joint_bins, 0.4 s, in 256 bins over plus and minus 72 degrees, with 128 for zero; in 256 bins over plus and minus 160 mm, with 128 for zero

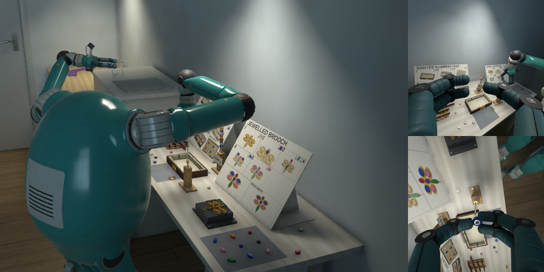R joints 92 43 -64 105 -87 98 124, 408 -51 219, 1 0 -100, -75 66 -1, 6, tips 0 -13 129, 12 11 131, -12 10 130. L joints 34 61 30 80 -56 88 -131, 470 410 436, 47 -88 -8, -88 -47 11, 21, tips 0 20 129, 12 -18 130, -12 -18 130. Torso joints 483. Base. Camera -928 -1116 846, 76 56 -34, 60 -80 2

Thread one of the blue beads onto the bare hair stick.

126 128 127 128 126 126 127 8 128 128 128 128 128 128 128 128 128 128 128 128 128 128 128 128 42 128 128 128 128 128 128 128 128 128 128 128 128 128
